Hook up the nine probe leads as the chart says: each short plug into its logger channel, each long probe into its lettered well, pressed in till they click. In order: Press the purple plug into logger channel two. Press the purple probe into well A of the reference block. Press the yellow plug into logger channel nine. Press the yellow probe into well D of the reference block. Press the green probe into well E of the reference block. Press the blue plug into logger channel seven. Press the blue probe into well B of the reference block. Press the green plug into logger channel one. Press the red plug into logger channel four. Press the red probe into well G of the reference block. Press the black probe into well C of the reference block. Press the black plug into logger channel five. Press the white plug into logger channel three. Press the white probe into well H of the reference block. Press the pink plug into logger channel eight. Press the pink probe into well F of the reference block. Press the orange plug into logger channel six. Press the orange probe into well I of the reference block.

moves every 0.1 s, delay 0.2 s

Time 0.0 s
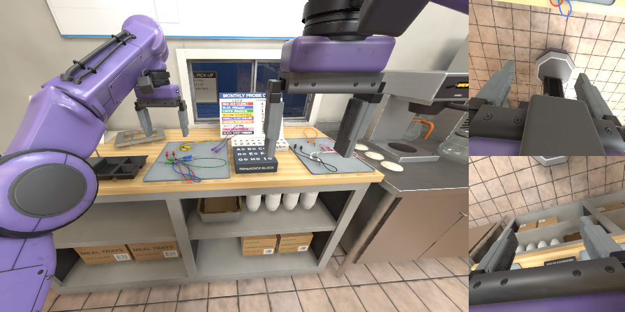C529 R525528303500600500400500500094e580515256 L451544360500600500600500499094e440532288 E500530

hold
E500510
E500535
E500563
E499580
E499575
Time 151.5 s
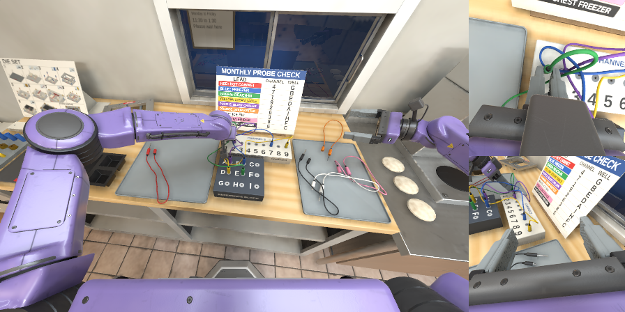C551 R599594364419528552546475585094e631569253 L490629380508581558599500487011e419556306 E500552

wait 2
L500503501
L500506502
L499508502
L499508501
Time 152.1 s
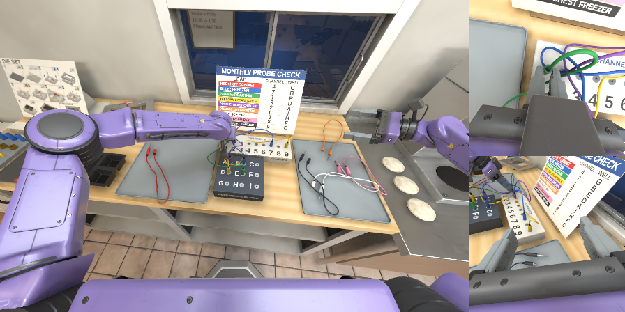C551 R599594364419528552546475585094e631569253 L490629381508581558599500487011e420556306 E500552

L500508500
L500507499
L500506499
hold
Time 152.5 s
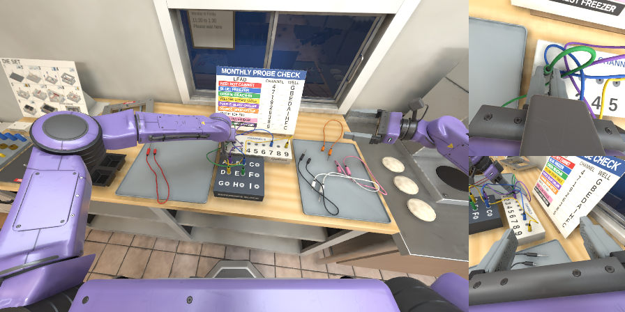C551 R599594364419528552546475585094e631569253 L490632381508581558599500487011e420557306 E500552

hold
L500503500
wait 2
L500507500
L500511500
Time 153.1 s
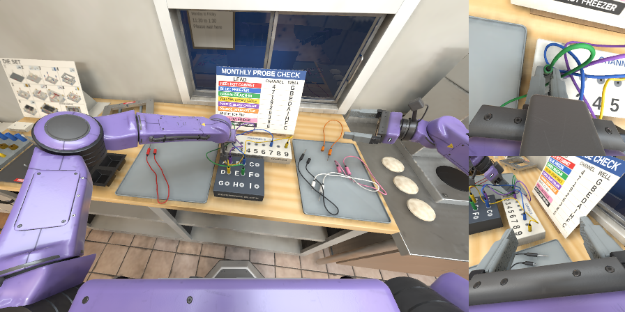C551 R599594364419528552546475585094e631569253 L490633381508581558599500487011e420558307 E500552

L500513500
L500512500
L500512500
L500513500
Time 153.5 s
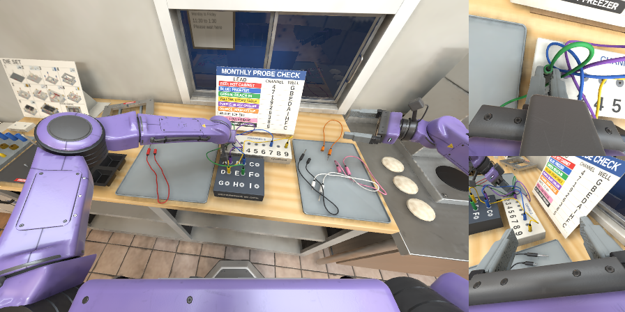C550 R599594364419528552546475585094e631569254 L490634382508581559599499487011e421558307 E500552

hold
L500508500
L500506500
L500503500500500501510
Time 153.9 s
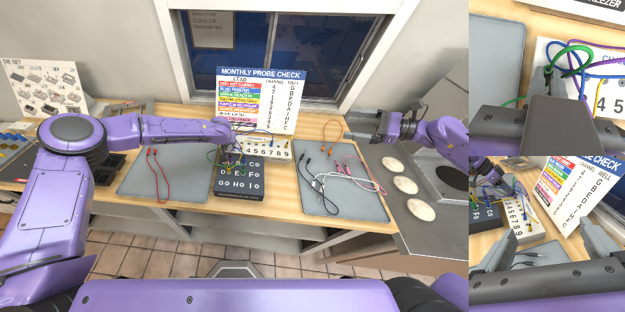C550 R599594364419528552546475585094e631569253 L490635381508581558599499487011e421559307 E500552

L500502500
L501499500
hold
hold
hold
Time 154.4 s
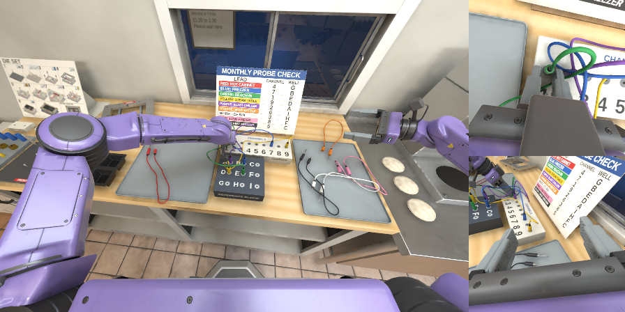C551 R599594364419528552546475585094e632569253 L490635381507582557599500487021e421558307 E500552

hold
hold
hold
hold
L500497498e496501499
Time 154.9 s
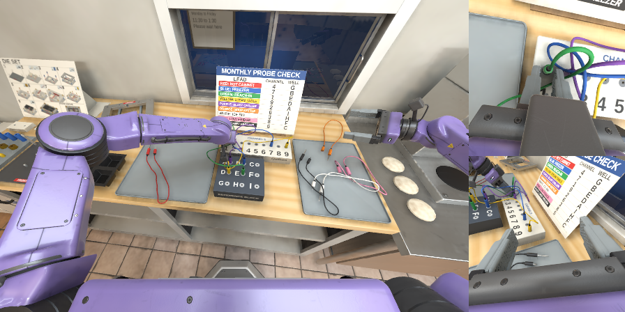C551 R599594364419528552546475585094e632569253 L490635381507582557599500487021e421558307 E500552

L499492494
L499483489
L498475484501501501506
L494466480501508505500
L489460479502517512500e479477486
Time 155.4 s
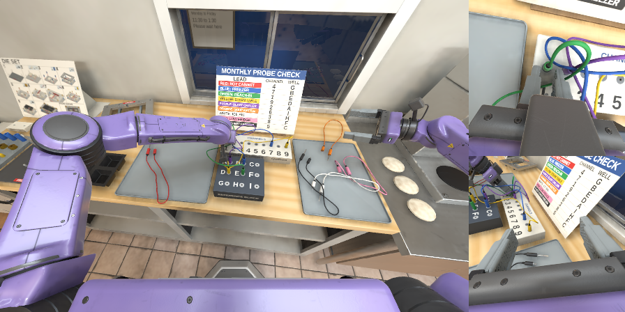C551 R599594364419528552546475585094e631569253 L490631378507581558599500487021e418555305 E500552

L479458480504527520500e471477481
L470461480505534526500e465482478
L460468481506538529500
L453474481506539531500
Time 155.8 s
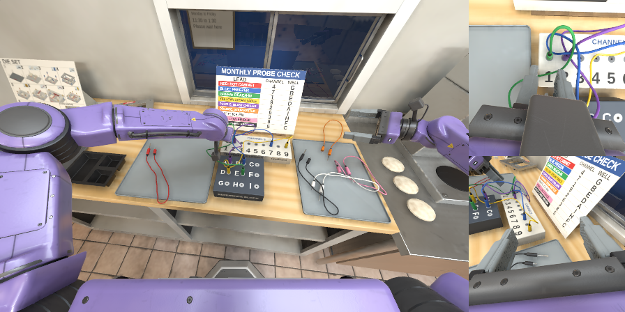C551 R599594364419528552546475585094e631569253 L485618371508580559592517465027e409547299 E500552

L447482483506538533500
L444489484506537534500e455504466
L442496485506536535500e456511465
L440501487506536535500e457517463
